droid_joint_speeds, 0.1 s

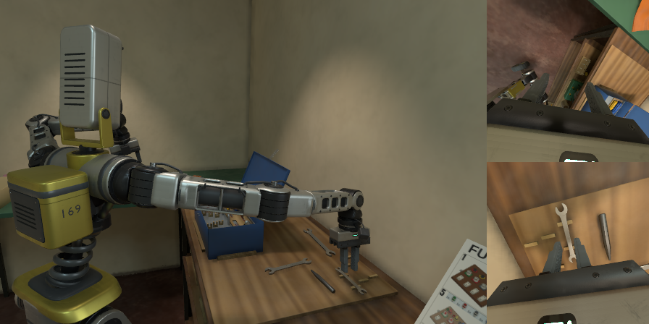R joints 76 66 -83 39 -97 84 107, 412 -654 60, -10 -10 -99, -72 69 0, 24. L joints 131 65 -109 129 -78 87 121, 364 240 254, 25 0 -97, 84 -50 22, 70. Torso joints 404. Base. Camera -409 -738 549, 85 48 -22, 49 -87 2

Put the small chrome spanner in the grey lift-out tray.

[-0.18, -0.07, 0.00, -0.09, 0.07, -0.17, -0.01, 0.78, 0.00, 0.01, 0.00, 0.00, 0.00, 0.00, 0.00, 0.36, 0.000, 0.000, 0.000, 0.00]
